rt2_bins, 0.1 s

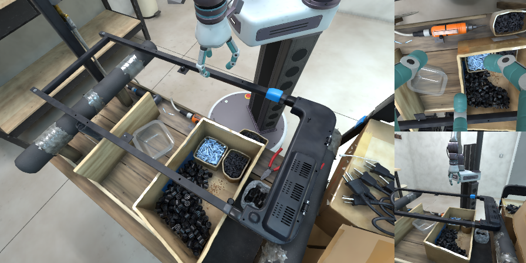R 238 239 319, -4 -5 -100, -14 99 -4, 58, tips 0 -42 123, 28 16 123, -28 16 123. Camera 318 612 659, 0 -50 -87, -97 19 -11

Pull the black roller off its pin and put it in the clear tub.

0 140 114 123 128 130 130 177 128 133 128 125 127 128 131 127 128
